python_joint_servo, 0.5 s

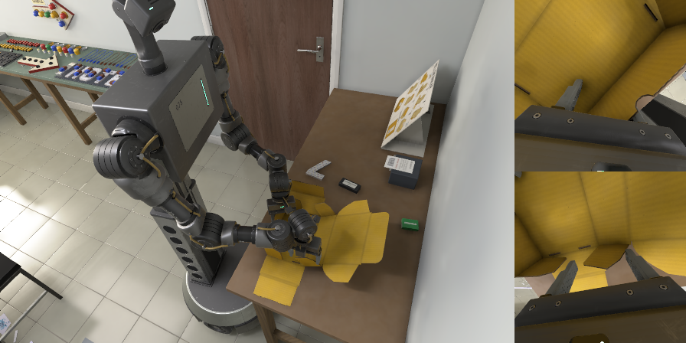R joints 14 -5 -9 81 -31 -96 -44, 479 -127 864, 1 0 -100, 100 -9 1, 88. L joints 1 2 -26 86 -45 -71 5, 352 36 798, 7 -24 -97, -91 -41 4, 63. Torso joints 943. Base. Camera 619 -680 1944, -29 62 -73, 95 30 -13
right.servo_j([0.242, -0.094, -0.164, 1.417, -0.534, -1.676, -0.772])
right.gripper.move(0.088)
left.servo_j([0.025, 0.032, -0.458, 1.499, -0.780, -1.247, 0.093])
left.gripper.move(0.063)
torso.move(0.943)
base.move(0.000, 0.000, 0.000)

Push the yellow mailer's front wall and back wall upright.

right.servo_j([0.116, -0.013, -0.289, 1.635, -0.529, -1.634, -0.671])
right.gripper.move(0.060)
left.servo_j([0.037, 0.022, -0.438, 1.452, -0.794, -1.230, 0.085])
left.gripper.move(0.064)
